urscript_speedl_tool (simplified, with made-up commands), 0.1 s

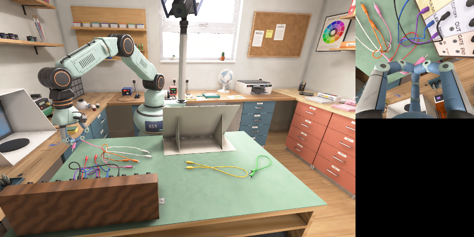R -410 332 555, 2 100 0, -80 2 -60, 1, tips 0 -9 133, 6 3 130, -8 6 133. Base. Camera 1339, 0 38 93, 100 -1 0

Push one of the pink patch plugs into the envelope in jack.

speedl(in_tool([0.075, 0.137, 0.177, -0.05, 0.04, 0.04]), a=5)
rq_move(255)
set_thumb([0.000, 0.000, 0.000])
set_index([0.000, 0.000, 0.000])
set_middle([0.000, 0.000, 0.000])
set_base([0.000, 0.000, 0.00])
